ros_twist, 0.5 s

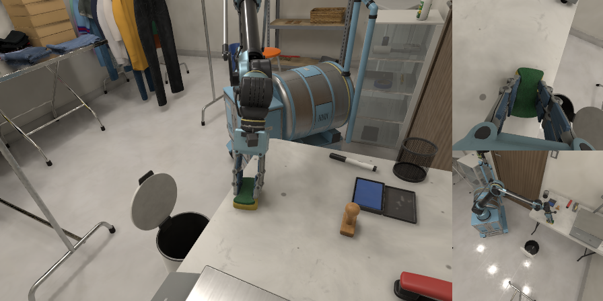R 622 888 777, 27 36 -90, 81 -59 0, 40. Camera 809 1402 1295, -21 -79 -58, -95 31 -8

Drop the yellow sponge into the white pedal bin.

twist: {linear: {x: 0.055, y: -0.090, z: 0.087}, angular: {x: 0.00, y: 0.01, z: -0.03}}
gripper: {position: 0.037}
